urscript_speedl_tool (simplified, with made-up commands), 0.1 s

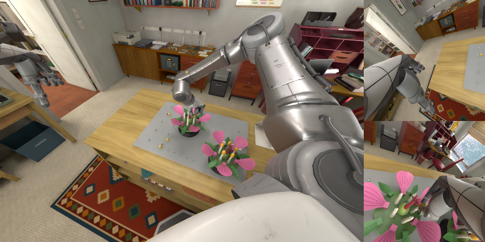R 80 522 537, -2 100 -2, 87 3 48, 2, tips 16 36 133, 17 61 135, 7 49 68, -11 46 60. L -397 211 322, 0 100 0, 42 0 -91, 104, tips 9 10 133, 25 -112 135, 6 -113 135, -11 -113 131. Base. Head -25 47. Camera 694, 0 73 68, 100 0 0

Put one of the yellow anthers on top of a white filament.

right: speedl(in_tool([-0.003, -0.002, 0.023, 0.00, 0.00, 0.00]), a=5)
right: rq_move(255)
right: set_thumb([0.000, 0.000, 0.000])
right: set_index([0.000, 0.000, 0.000])
right: set_middle([0.000, 0.000, 0.000])
right: set_ring([0.000, 0.000, 0.000])
left: speedl(in_tool([-0.004, 0.005, -0.002, 0.00, 0.00, 0.00]), a=5)
left: rq_move(0)
left: set_thumb([0.000, 0.000, 0.000])
left: set_index([0.000, 0.000, 0.000])
left: set_middle([0.000, 0.000, 0.000])
left: set_ring([0.000, 0.000, 0.000])
set_base([0.000, 0.000, 0.00])
set_head([0.00, 0.00])
